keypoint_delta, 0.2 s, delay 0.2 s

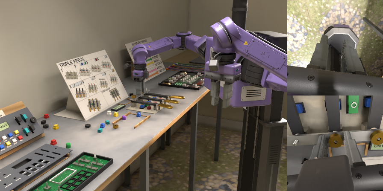R -20 530 1784, 0 100 0, -35 1 -94, 33. L 235 332 1004, 0 100 0, -76 0 65, 27. Base. Camera 597, 0 30 96, 100 0 0

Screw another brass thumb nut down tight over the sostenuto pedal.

R500500500502500473498500527 B500500500
